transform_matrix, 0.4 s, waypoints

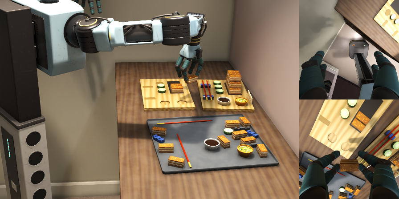R 503 -267 138, -1 7 -100, 100 -1 -1, 40, tips 19 -28 131, 19 28 131, -19 30 131, -19 -30 131. L 349 218 335, 0 0 -100, 0 -100 0, 112, tips 19 66 131, 19 -66 131, -19 -66 131, -19 66 131. Base. Camera -676 -1403 789, 59 69 -43, 76 -65 2
right matrix: 0.012 1.000 -0.008 0.503 0.997 -0.012 0.073 -0.267 0.073 -0.009 -0.997 0.138; gripper: 0.040; thumb: 0.019 -0.028 0.131; index: 0.019 0.028 0.131; middle: -0.019 0.030 0.131; ring: -0.019 -0.030 0.131
left matrix: 1.000 0.001 -0.001 0.349 0.001 -1.000 0.001 0.218 -0.001 -0.001 -1.000 0.335; gripper: 0.112; thumb: 0.019 0.066 0.131; index: 0.019 -0.066 0.131; middle: -0.019 -0.066 0.131; ring: -0.019 0.066 0.131
base: 0.000 0.000 0.000

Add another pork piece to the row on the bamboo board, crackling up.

right matrix: 0.459 0.888 0.034 0.562 0.885 -0.460 0.075 -0.148 0.082 -0.004 -0.997 0.098; thumb: 0.019 -0.028 0.132; middle: -0.019 0.018 0.129; ring: -0.019 -0.018 0.129
left matrix: 1.000 0.001 -0.001 0.349 0.001 -1.000 -0.001 0.219 -0.001 0.001 -1.000 0.335
